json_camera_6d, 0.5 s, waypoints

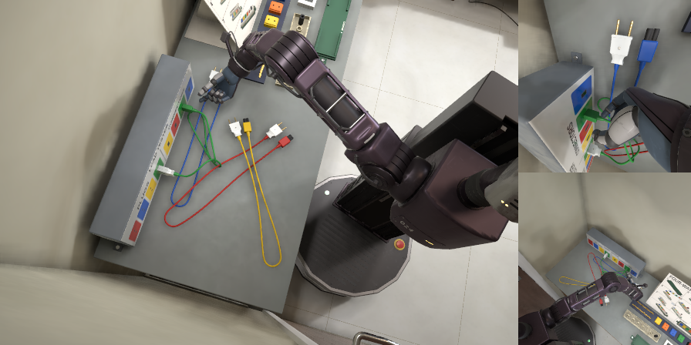R -158 -212 1106, -79 58 -21, -5 27 96, 13, tips 12 22 104, 13 59 105, 6 36 62, -8 33 55, -18 32 50. Base. Camera 1915, 6 -27 -96
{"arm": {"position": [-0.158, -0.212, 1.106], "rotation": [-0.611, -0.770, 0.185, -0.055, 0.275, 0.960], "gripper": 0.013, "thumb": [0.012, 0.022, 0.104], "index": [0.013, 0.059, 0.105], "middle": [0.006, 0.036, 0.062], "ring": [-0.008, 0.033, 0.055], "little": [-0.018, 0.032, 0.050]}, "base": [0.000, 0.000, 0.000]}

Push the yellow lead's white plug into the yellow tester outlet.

{"arm": {"position": [-0.141, -0.195, 1.087], "rotation": [-0.391, -0.907, 0.157, 0.135, 0.112, 0.984], "gripper": 0.015, "thumb": [0.012, 0.020, 0.105], "index": [0.013, 0.059, 0.106], "middle": [0.006, 0.036, 0.063], "ring": [-0.008, 0.034, 0.056], "little": [-0.018, 0.033, 0.050]}, "base": [0.000, 0.001, 0.000]}
